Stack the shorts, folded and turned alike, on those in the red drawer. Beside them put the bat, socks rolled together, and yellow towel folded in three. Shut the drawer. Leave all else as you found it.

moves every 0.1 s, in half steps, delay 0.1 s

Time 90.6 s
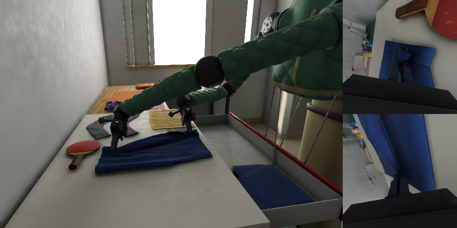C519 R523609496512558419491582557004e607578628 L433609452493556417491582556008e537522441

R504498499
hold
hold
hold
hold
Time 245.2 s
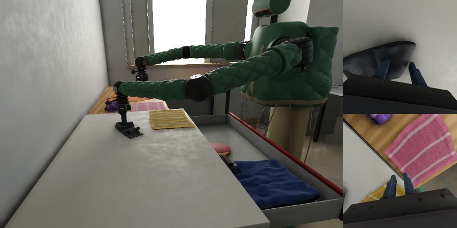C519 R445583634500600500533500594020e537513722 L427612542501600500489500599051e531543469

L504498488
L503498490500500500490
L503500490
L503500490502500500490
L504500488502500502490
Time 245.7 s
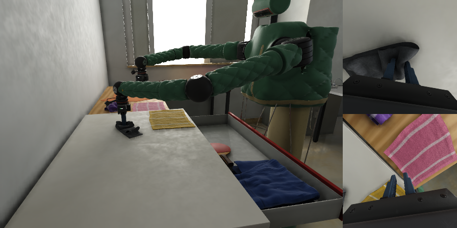C519 R445583634500600500533500594020e537513722 L428612540501600499489501599025e531543467

L504502488500500502493
L504502488500500500500
L504500488
L504500486
L504502488
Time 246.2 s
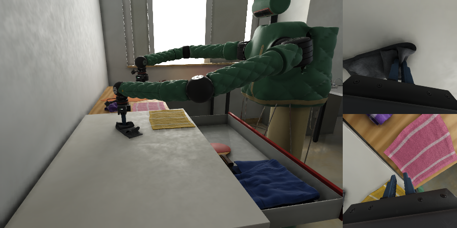C519 R445583634500600500533500594020e537513722 L428613538500600500489500599009e532543465

hold
L503500496
hold
hold
L505496497504494501500
L505492495508490501500
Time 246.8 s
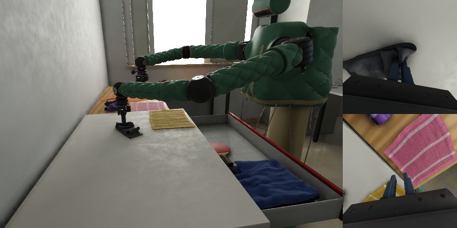C519 R445583634500600500533500594020e536513722 L428613537500600500489500599009e532544465

L505486493514484504500
L507480493516480504500
L507478491520480505500
L509480493520480505500
L508482489521480507500
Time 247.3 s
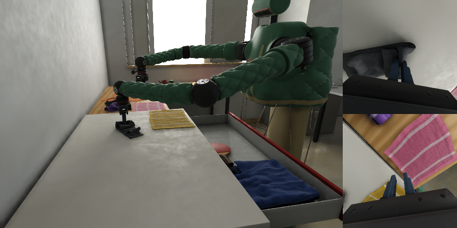C519 R445583634500600500533500594020e537513722 L429609535496599513473486595008e536546457

L507482491521482507500
L508486487521484507500
L510486487523486509500e522522473
L510488483523486511500
L510486483523486511500
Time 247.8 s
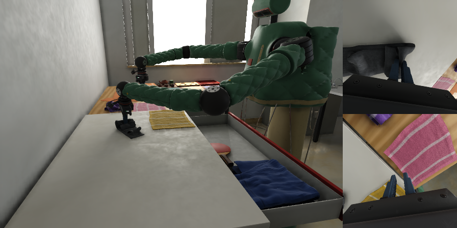C519 R445583634501600500533500594020e537513722 L431606533486594531461466586008e544551446

L512488484523486511500
L512490484523486511500
L513492482521486511500
L513492482520486513500
L513494480520486513500
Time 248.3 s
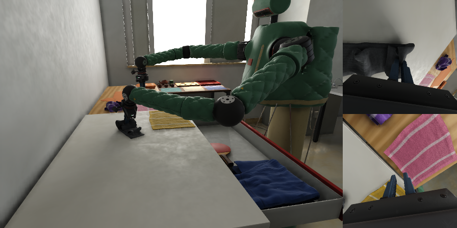C519 R445583634500600500533500594020e537513722 L433603528471584545455446571008e555558434

L513498478520486513500
L513506478520484515500
L513510478520484515500
L513512480518486515500
L513514480516486514500
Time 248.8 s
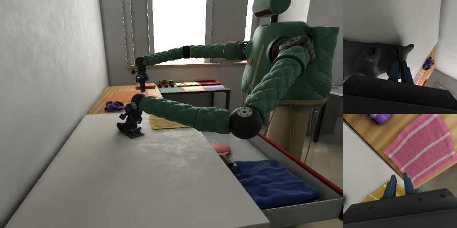C519 R445583634500600500533500594020e537513722 L436605523454570554455429554008e567567425

L513516482514488512500
L511516481512488512495e529528492
L510512487511490510500
L508510489507494507500
L505506493503496505500
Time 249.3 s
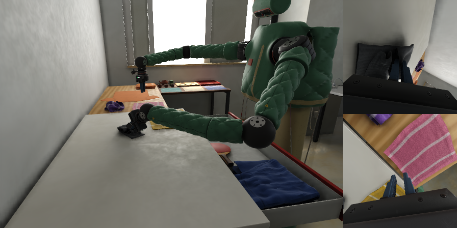C519 R445583634500600500533500594020e537513722 L439609519442559556457419541006e578574420

hold
hold
hold
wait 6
L502496498502500500514
hold
